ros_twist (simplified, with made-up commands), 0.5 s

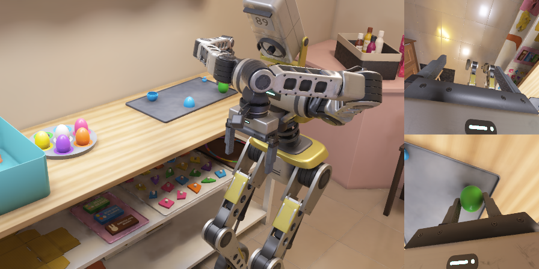R -369 -578 54, -1 0 -100, -54 84 0, 50. L 501 238 325, 0 0 -100, 0 -100 0, 110. Base. Camera 1287 795 882, -66 -59 -46, -69 72 5

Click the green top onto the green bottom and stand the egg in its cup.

right_twist: {linear: {x: 0.060, y: -0.013, z: 0.151}, angular: {x: 0.00, y: 0.00, z: 0.00}}
right_gripper: {position: 0.044}
left_twist: {linear: {x: 0.000, y: 0.000, z: 0.000}, angular: {x: 0.00, y: 0.00, z: 0.00}}
left_gripper: {position: 0.110}
cmd_vel: {linear: {x: 0.000, y: 0.000}, angular: {z: 0.000}}
